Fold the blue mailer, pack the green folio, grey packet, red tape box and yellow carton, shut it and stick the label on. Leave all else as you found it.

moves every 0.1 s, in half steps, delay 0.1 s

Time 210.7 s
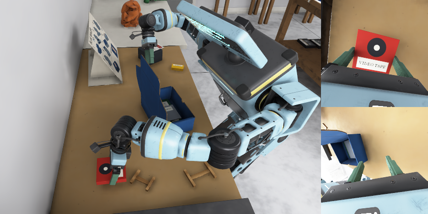C541 R486674540507584446468553578064e542645614 L457696386472596495482500598104e548642368

L601478533502494498500e555478444
L610478538502492498500e558476448
L616478540500492498500
L616476541500492500500
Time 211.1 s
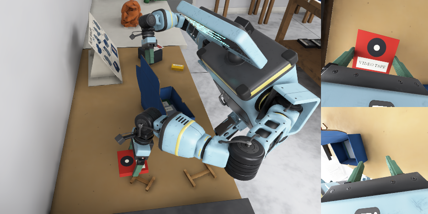C541 R486674540507584446468553578064e542645614 L478692393473596494477500597104e560637356

L616478540500492498500
L616476540500492498500e547478474
L618476541502492498500e546474478
L618478541502492498500e538476485
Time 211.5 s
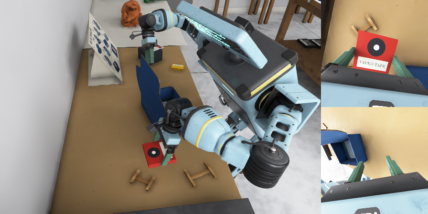C541 R486674540507584446468553578064e542645614 L503687401473596492472500596104e571633348

L615478544500492498500e529474490
L607478551500492500500
L566482572500492500500
L511490597500492498500
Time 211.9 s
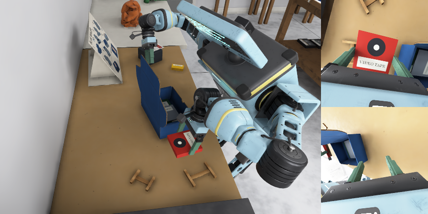C541 R487674540507584446467553578064e542645614 L527682410473596491466500594104e577627346

L468494615e388468589
L453496617e396474600
L448496616e409482605
L448496614502500502500e421490605
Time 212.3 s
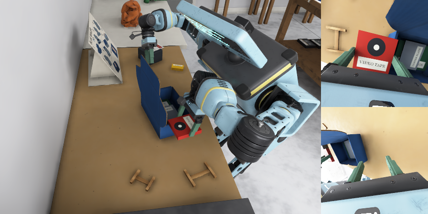C541 R486674540507584446468553578064e542645614 L525681432475596489462501593104e557621363

L448496614e433494605
L448496616e442498610
L450506611e450506609
L453522605e458516600
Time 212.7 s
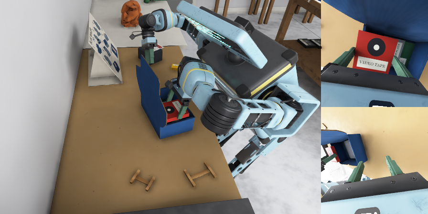C541 R486674540507584446468553578064e542645614 L514680457475596489462501592104e542620386

L465560573502500500500e467534575
L482596535e477548537
L495592507
L500564498
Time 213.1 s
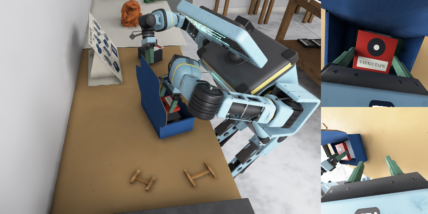C541 R486674540507584446467553578064e542645615 L507692473475596489462501592104e535626403

L500536500
L500520500500500500514
L500510500
hold
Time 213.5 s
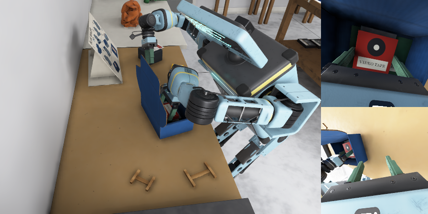C541 R487674540507584446467553578064e542645614 L507702473474596489462500592110e534631403

L498502500
hold
hold
L500474500
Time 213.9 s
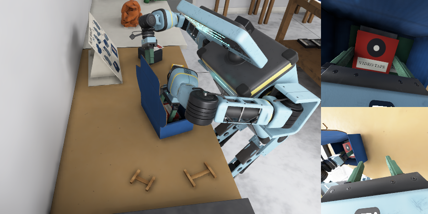C541 R487674540507584446468553578064e542645614 L507703473475596490462500592110e533632403

L502444498
L503412494500500498500
L508396485501500496500e520446479
L522414449501500496500e529452446
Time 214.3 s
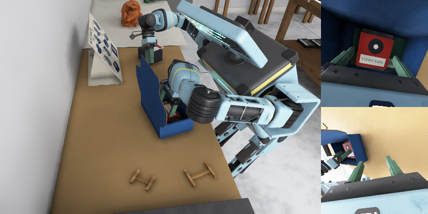C541 R486674540507584446468553578064e542645614 L508692472475596490462500592110e535627402

L537450413501500496500e539472408
L546482389501500496500e546496387
L549500383501500494500e555506382
L551508382501500494500e566514383
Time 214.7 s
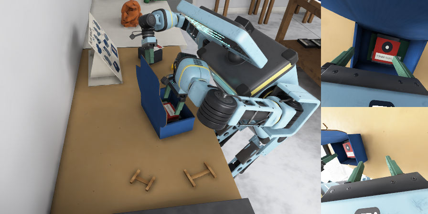C541 R486674540507584446467553578064e542645614 L514679456478597491462500592110e543620385

L553508382501500494500e576518387
L553508382501498494500e587518394
L551506380501498494500e598522401
L545504379501500494500e609526407
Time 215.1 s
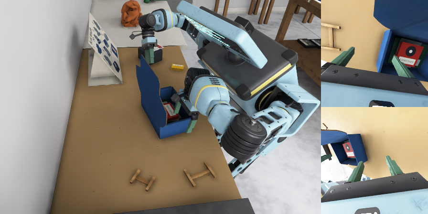C541 R486674540507584446468553578064e542645614 L525680431482598493462499592110e558624361

L537500378501500494500e615526421
L515488379501500494500
L494478388501500494500
L489484431
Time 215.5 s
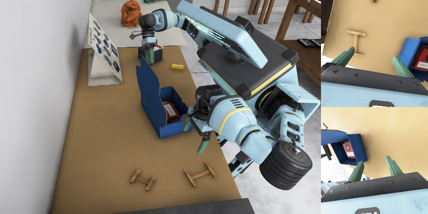C541 R487674540507584446467553578064e542645614 L531679405485599495462499592110e582629343

L495496474
L498500498
hold
hold
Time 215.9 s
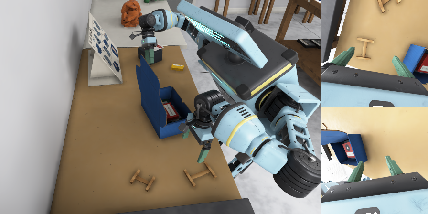C541 R486674540507584446468553578064e542645614 L530677396487599495462499592110e588631341

hold
B497499500
B486496500
B472492500
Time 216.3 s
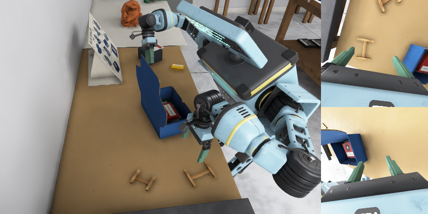C541 R487674540507584446468553578064e543645615 L530677397487599495462500592110e588631341

L507496505 B458488499
B449485499
B444483499
B445483499
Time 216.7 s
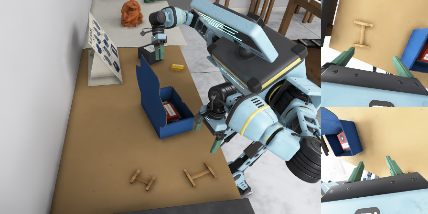C541 R502674553507584446468553578064e556645625 L545677409487599495462500592110e601631351

B450485499
B459488499
B472492500
B488496500
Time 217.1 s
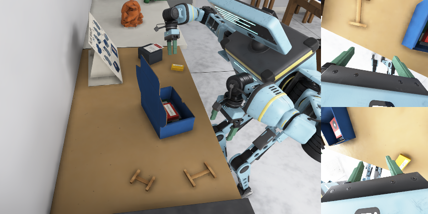C541 R519674567507584446468553578064e574645640 L562677423487599495462500593110e618631366

hold
hold
hold
hold
